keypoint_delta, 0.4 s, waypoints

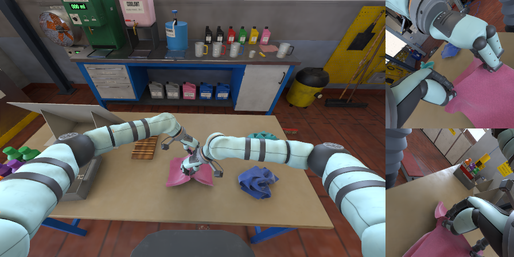R -9 570 288, 0 100 0, -100 0 5, 0, tips 14 36 103, 18 48 104, 4 49 104. L -6 569 385, -1 100 -1, -100 -1 5, 0, tips 15 -39 101, 17 -48 105, 3 -47 105. Base. Head 0 45. Camera 1504, 0 72 69, 100 0 0

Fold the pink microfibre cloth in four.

R500473500t504530482i498479489m500491496 L499473500502501501502501501t503473482i499522488m501510495 B500500500
